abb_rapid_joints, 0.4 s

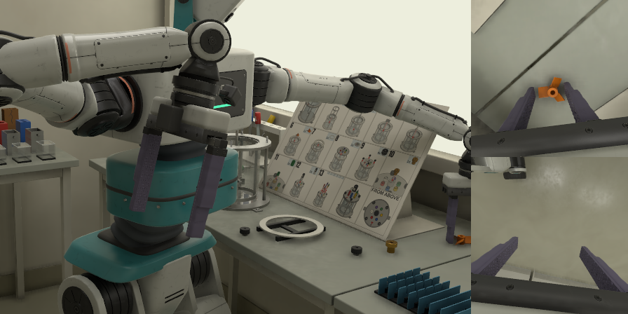R joints 130 65 -108 122 -73 111 -26, 339 -346 281, -5 -25 -97, 98 -17 0, 128. L joints 81 63 -104 45 103 -72 -69, 470 620 14, 0 0 -100, -76 -64 0, 60. Torso joints 349. Base. Camera 985 -1041 607, -58 78 -24, 79 61 4
T_ROB_R: MoveAbsJ [130.3,64.9,-108.3,121.5,-72.8,110.9,-26.2], vmax, fine, tool0;
T_ROB_R: g_MoveTo 128.0;
T_ROB_L: MoveAbsJ [81.1,62.7,-104.4,45.0,103.4,-71.5,-69.2], vmax, fine, tool0;
T_ROB_L: g_MoveTo 60.0;
Set_torso [349.3];
Set_base [0.0,0.0,0.0];

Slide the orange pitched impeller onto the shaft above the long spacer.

T_ROB_L: MoveAbsJ [81.1,62.7,-104.4,45.1,103.4,-71.5,-69.2], vmax, fine, tool0;
T_ROB_L: g_MoveTo 20.0;
